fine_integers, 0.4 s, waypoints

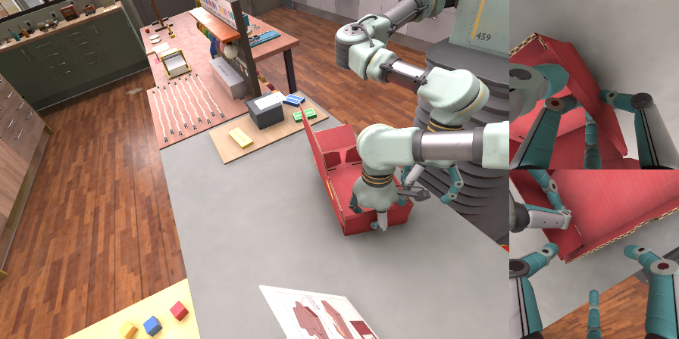R 440 130 69, 29 8 -95, -94 -19 -30, 104, tips 0 -65 145, 50 29 147, -50 29 147. L 562 118 36, 1 0 -100, 30 95 0, 9, tips 0 17 143, 4 -9 141, -6 -9 140. Base. Camera 864 428 650, -14 -72 -68, -89 39 -23
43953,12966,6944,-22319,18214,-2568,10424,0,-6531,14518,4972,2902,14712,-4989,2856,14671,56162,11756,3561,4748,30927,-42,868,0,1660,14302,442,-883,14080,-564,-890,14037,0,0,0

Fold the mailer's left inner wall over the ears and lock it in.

44225,12168,4193,-23136,19191,-1696,8871,0,-4488,14883,5000,2930,14710,-5024,2895,14681,55969,11821,3003,4737,31084,-88,2050,0,-1078,12555,-1953,1153,11587,1900,1054,11656,18,2,1
